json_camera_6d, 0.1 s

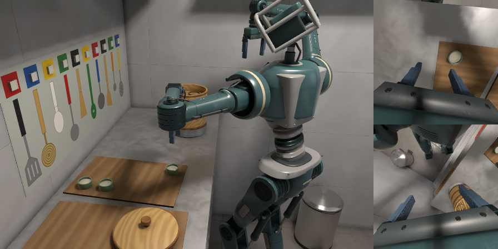R 313 -330 1363, -1 91 41, -80 24 -55, 110. L -51 53 1261, -1 91 41, -29 39 -87, 68. Base. Camera 711, 1 -91 -41
{"right": {"position": [0.313, -0.330, 1.363], "rotation": [0.598, 0.332, -0.729, -0.801, 0.242, -0.547], "gripper": 0.110}, "left": {"position": [-0.051, 0.053, 1.261], "rotation": [0.957, 0.126, -0.261, -0.290, 0.392, -0.873], "gripper": 0.068}, "base": [0.000, 0.000, 0.000]}

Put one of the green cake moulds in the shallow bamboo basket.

{"right": {"position": [0.314, -0.330, 1.363], "rotation": [0.598, 0.333, -0.729, -0.801, 0.242, -0.547], "gripper": 0.110}, "left": {"position": [-0.057, 0.107, 1.231], "rotation": [0.957, 0.120, -0.263, -0.289, 0.392, -0.874], "gripper": 0.068}, "base": [0.000, 0.000, 0.000]}
